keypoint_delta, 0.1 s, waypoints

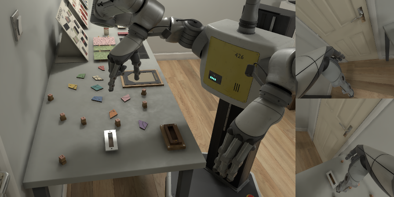R -57 428 757, 0 100 0, -75 0 -66, 63, tips 10 -4 134, 16 103 136, 7 47 80, -11 43 72. L 222 441 453, 0 100 0, 75 0 66, 104, tips 9 10 133, 25 -112 135, 6 -113 135, -11 -113 131. Base. Camera 705, 2 54 84, 100 -4 0

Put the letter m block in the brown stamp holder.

R447529534485501488514500512t503514500i500486500m500500502r501500501 L499500501501500499501499499 B500500500
